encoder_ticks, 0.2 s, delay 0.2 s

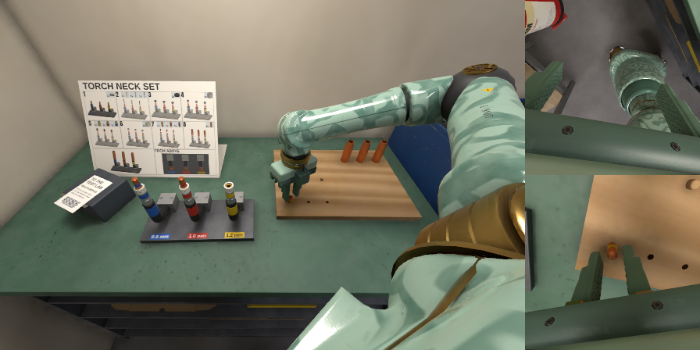R joints 113 74 -122 117 109 -85 78, 410 -370 54, -1 -1 -100, -17 -99 1, 25. L joints 144 65 -109 123 158 -121 98, 383 290 299, 0 0 -100, 0 -100 0, 110. Torso joints 272. Base. Head -40 44. Camera 156 -53 511, 55 -46 -69, -64 -77 0
3333,2885,660,3383,3283,1080,2937,25,3688,2785,806,3442,3847,667,3166,110,272,0,0,2048,1593,2547

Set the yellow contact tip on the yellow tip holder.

3307,2878,657,3373,3255,1110,2929,25,3688,2785,806,3442,3847,667,3166,110,272,0,0,2048,1593,2548
